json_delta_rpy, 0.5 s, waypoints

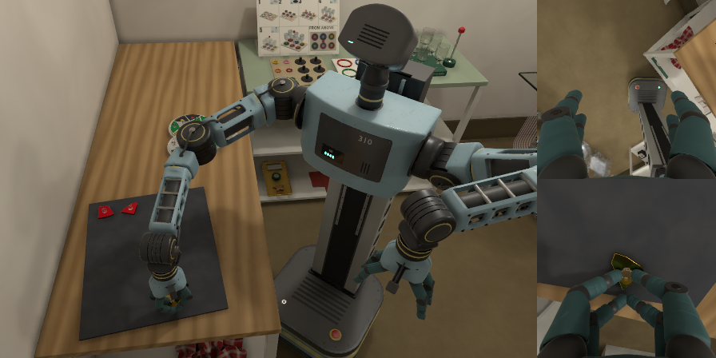R 599 -207 27, 3 6 -100, -88 47 0, 9, tips 19 -12 130, 19 13 130, -19 6 128, -19 -5 128. L 405 247 285, 0 0 -100, 0 -100 0, 112, tips 19 66 131, 19 -66 131, -19 -66 131, -19 66 131. Base. Camera 912 262 995, -60 -38 -70, -57 82 4

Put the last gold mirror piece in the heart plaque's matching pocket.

{"right": {"position": {"x": -15.4, "y": -12.1, "z": 33.2}, "rotation": {"roll": 0.0, "pitch": 0.0, "yaw": 1.0}, "grip": 0.00, "thumb": {"thumb_x": 0.0, "thumb_y": 10.9, "thumb_z": -5.0}, "index": {"index_x": 0.0, "index_y": -17.8, "index_z": -8.2}, "middle": {"middle_x": 0.0, "middle_y": -10.0, "middle_z": -4.6}, "ring": {"ring_x": 0.0, "ring_y": 10.2, "ring_z": -5.9}}, "left": {"position": {"x": 0.1, "y": -0.3, "z": 0.1}, "rotation": {"roll": 0.0, "pitch": -0.1, "yaw": 0.0}}}
